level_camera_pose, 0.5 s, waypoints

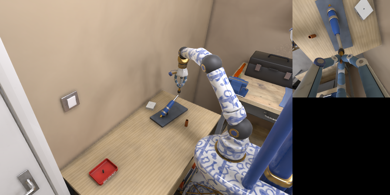R 251 748 1153, 0 100 -1, 9 1 100, 3, tips 0 -9 146, 8 5 146, -8 6 147. Base. Camera 977, 1 60 80, 100 -1 0
R563687538500600499509501600003t500500500i500500500m500500500 B500500500

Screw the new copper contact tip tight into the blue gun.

R563687538500600499591500541000t500510495i486493491m513488491
